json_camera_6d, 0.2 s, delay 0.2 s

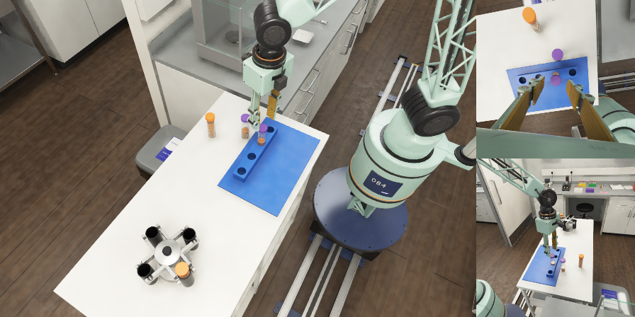R 83 -133 1065, 0 56 83, 74 -56 37, 62. Base. Camera 982, 0 -56 -83
{"arm": {"position": [0.083, -0.133, 1.065], "rotation": [-0.673, -0.612, 0.415, 0.739, -0.560, 0.374], "gripper": 0.062}, "base": [0.000, 0.000, 0.000]}

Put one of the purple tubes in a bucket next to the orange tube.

{"arm": {"position": [0.082, -0.118, 1.087], "rotation": [-0.673, -0.612, 0.415, 0.740, -0.559, 0.374], "gripper": 0.062}, "base": [0.000, 0.000, 0.000]}
